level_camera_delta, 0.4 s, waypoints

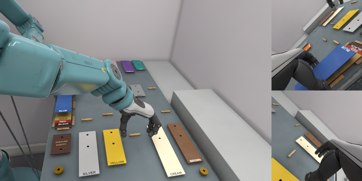R 46 408 424, 0 100 0, 97 0 24, 64, tips 15 7 125, 21 87 126, 4 87 125. L -245 454 661, -1 100 0, -97 -1 -24, 52, tips 16 -12 125, 22 -79 126, 4 -79 125. Base. Camera 512, 5 52 85, 99 -10 0

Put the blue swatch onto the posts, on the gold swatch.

R500500500500500500501t500500500i500500500m500499500 L500509500500500500485t500493500i500504500m500504499
